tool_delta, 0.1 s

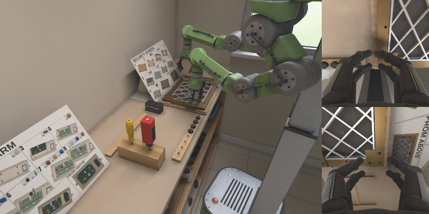R 161 584 1319, 0 100 0, -90 0 44, 54, tips 18 -35 146, 18 35 146, -18 35 146, -18 -35 146. L 170 603 937, 0 100 0, 48 0 88, 16, tips 18 16 147, 18 -16 147, -18 -16 147, -18 16 147. Base. Camera 676, -2 56 83, 100 3 0

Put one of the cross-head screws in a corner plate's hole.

R500500500500500500519t500486503i500514503m500514503r500486503 L500500500500500500501t500500500i500500500m500500500r500501500 B500500500
